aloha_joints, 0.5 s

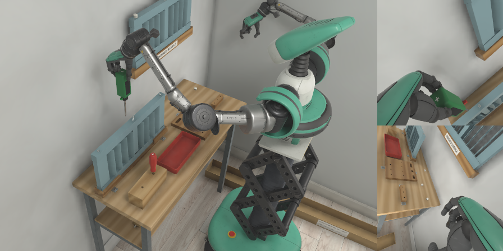R joints 85 97 -71 93 -61 77 131, 401 -479 317, 0 -1 -100, 70 71 0, 41, tips 16 9 116, 15 85 118, 6 43 74, -9 40 66, -21 39 59. L joints 101 50 -49 63 71 -98 -1, 565 403 501, -3 0 -100, -99 14 3, 36, tips 18 -25 127, 23 -77 127, 3 -75 127, -10 -40 66, -22 -40 59. Torso joints 330. Base. Camera -174 1272 1291, 34 -65 -68, -86 -50 6
[1.759, 0.881, -0.863, 1.106, 1.235, -1.711, -0.013, 0.37, 0.018, -0.025, 0.127, 0.023, -0.077, 0.127, 0.003, -0.075, 0.127, -0.010, -0.040, 0.066, -0.022, -0.040, 0.059, 1.489, 1.685, -1.232, 1.620, -1.065, 1.345, 2.280, 0.42, 0.016, 0.009, 0.116, 0.015, 0.085, 0.118, 0.006, 0.043, 0.074, -0.009, 0.040, 0.066, -0.021, 0.039, 0.059, 0.330, 0.000, 0.000, 0.000]

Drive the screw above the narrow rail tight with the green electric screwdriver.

[1.674, 0.886, -0.831, 1.209, 1.306, -1.685, -0.022, 0.22, 0.018, -0.059, 0.117, 0.022, -0.060, 0.124, 0.004, -0.059, 0.122, -0.010, -0.040, 0.066, -0.022, -0.040, 0.059, 1.489, 1.686, -1.232, 1.620, -1.064, 1.345, 2.279, 0.42, 0.015, 0.009, 0.116, 0.015, 0.085, 0.118, 0.006, 0.043, 0.074, -0.009, 0.041, 0.066, -0.021, 0.039, 0.059, 0.330, 0.000, 0.000, 0.000]
